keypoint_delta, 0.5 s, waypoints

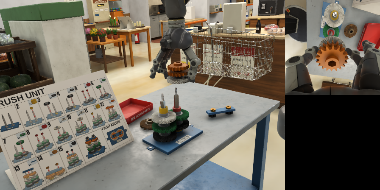R 111 275 913, 0 100 0, -78 -1 62, 85, tips 0 -56 176, 30 99 175, 0 51 178, -30 108 170. Base. Camera 1306, -3 35 94, 100 9 0

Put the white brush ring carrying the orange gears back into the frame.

R485505465489500508511500492t500510500i500500500m500483499r500500500 B501500500
